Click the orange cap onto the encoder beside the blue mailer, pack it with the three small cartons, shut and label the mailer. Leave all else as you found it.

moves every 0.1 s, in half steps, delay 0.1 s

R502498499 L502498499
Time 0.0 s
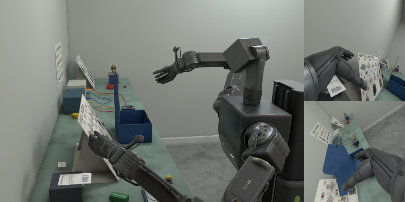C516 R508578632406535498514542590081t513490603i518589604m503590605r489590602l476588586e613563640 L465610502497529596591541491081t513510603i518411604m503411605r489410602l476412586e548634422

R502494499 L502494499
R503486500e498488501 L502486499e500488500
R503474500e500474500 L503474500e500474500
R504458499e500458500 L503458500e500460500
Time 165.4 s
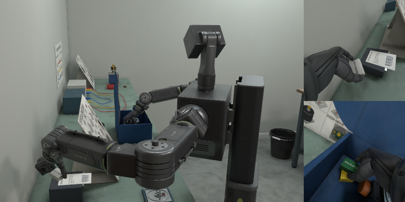C516 R473658648505596473402500482017t513519604i513559605m505537553r491536547l482535543e566600664 L428629477519593532587500450029t513490605i512435605m505462552r491464547l482465543e505588415

Rt500498500i500502500
Rt500494500i500506500m500500501r500499501l500500501
Rt500496500m500499505r500500503l500499503
Rt500497500i499504500m500498506r500498505
Rm500499506r500499503l501498504
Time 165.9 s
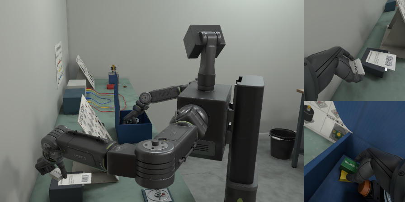C516 R473659648505596473402500482024t513514604i513565605m505537556r491536549l482534545e566600664 L428629477519593532587500450029t513490605i512435605m505462552r491464547l482465543e505588415

R500496500m500500505r500498503
R501486502r500499503l500500502
R501474502m500501502l500500501
R501454504l500500501
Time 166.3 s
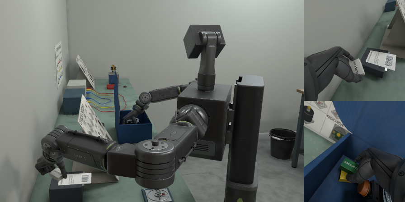C516 R473657648505596473402500482025t513514604i512566605m505536562r492534553l482533548e566600664 L428629477519593532587500451029t513490605i512435605m505462552r491464547l482465543e505588415

R501436504r500500502l500500501
R500420507l500500501
R500410507
R502414506l501500501
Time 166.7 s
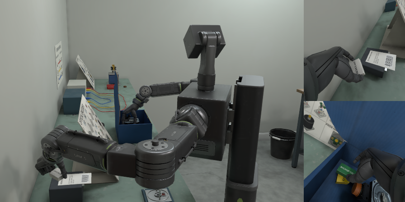C516 R473647649505596473402500482025t513513604i512566605m505537562r492533556l482533549e567598664 L428629477519593532587500451029t513490605i512435605m505462552r491464547l482465543e505588415

R502424506
R501450504
R502474503
hold
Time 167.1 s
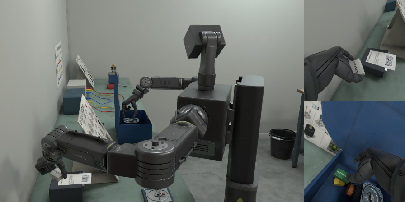C516 R473636650505596473402500482025t513513604i512566605m505537562r492534556l482533550e568595664 L428629477519593532587500451029t513490605i512435605m505462552r491464547l482465543e505588415

hold
R502498499
hold
hold
hold
R500498497
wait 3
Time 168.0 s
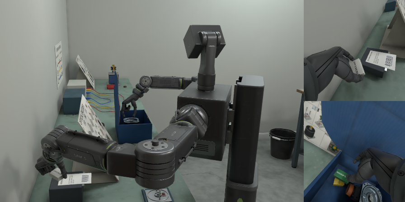C516 R473636650505596473402500482025t513513604i512566605m505537562r492534556l482533550e568595664 L428629477519593532587500451029t513490605i512435605m505462552r491464547l482465543e505588415

R502498499
R502492499e498486501 L502492499e498496501
R502478499e498474501 L502478499e498482501
R503462500e498460501 L502460499e498466501
R503444500e497454500 L503444500e498456501
